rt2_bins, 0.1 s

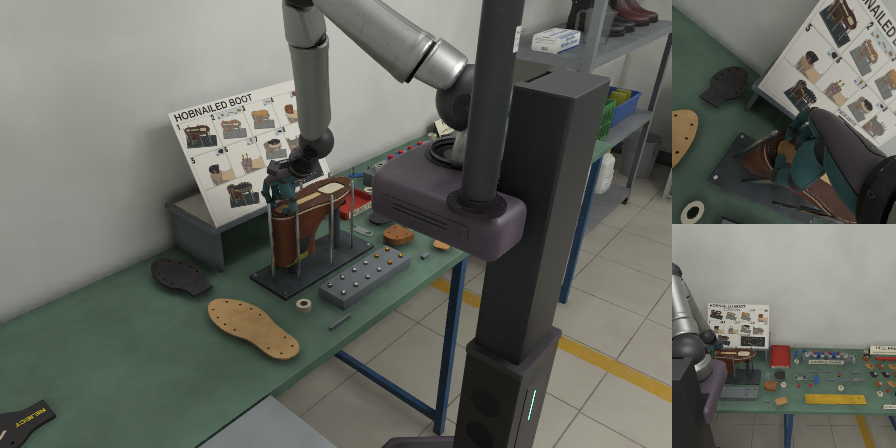R 497 75 201, 0 0 -100, 100 1 0, 14, tips 18 26 107, 17 66 108, 6 45 63, -10 42 56, -22 42 51. Base. Camera -424 847 846, 60 -63 -49, -73 -69 0

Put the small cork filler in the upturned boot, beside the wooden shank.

0 128 128 129 128 128 128 227 127 126 129 128 130 129 128 128 128 128 128 128 128 128 128 128 128 128
